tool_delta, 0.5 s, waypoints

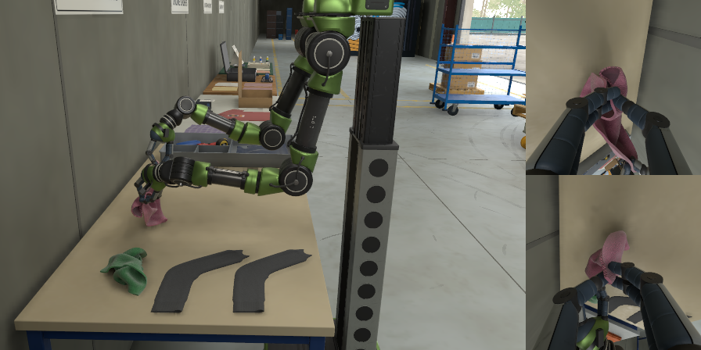R -369 530 1646, -11 94 -32, 86 25 45, 0, tips 0 -9 144, 12 1 146, -12 2 145. L -391 598 1497, -44 78 45, -80 -57 20, 0, tips 0 7 145, 12 1 146, -12 -6 147. Base. Camera 1556, 1 32 95, 100 -2 0

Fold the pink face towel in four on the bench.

R523502459502504502501t500526485i500480489m500482489 L483533445523502508500t500471481i500520488m500524486 B500500500
